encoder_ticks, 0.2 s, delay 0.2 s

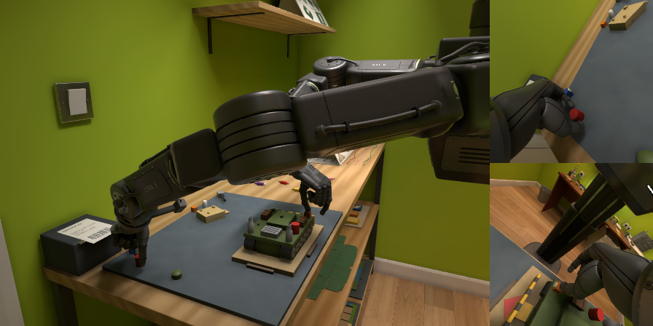R joints 94 8 -114 94 130 -74 -109, 341 24 88, 1 0 -100, -100 0 -1, 12, tips 13 22 104, 13 56 106, 6 36 62, -8 34 55, -18 34 49. L joints 82 45 -110 64 111 -28 -22, 642 291 30, 0 0 -100, -86 50 0, 18, tips 13 -18 104, 13 -61 105, 6 -37 63, -9 -34 56, -18 -33 50. Torso joints 765. Base. Camera 142 760 411, 44 -85 -27, -89 -46 -2
3113,2140,750,3112,3527,1203,810,12,13,22,104,13,56,106,6,36,62,-8,34,55,-18,34,49,2980,2558,794,2777,3307,1725,1800,18,13,-18,104,13,-61,105,6,-37,63,-9,-34,56,-18,-33,50,765,0,0,2048

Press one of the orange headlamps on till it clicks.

3101,2136,746,3099,3527,1201,800,13,11,20,105,13,57,105,6,36,62,-8,34,55,-18,34,49,2978,2555,798,2770,3311,1721,1795,18,13,-18,104,13,-61,105,6,-37,63,-9,-33,55,-18,-33,50,764,0,0,2048
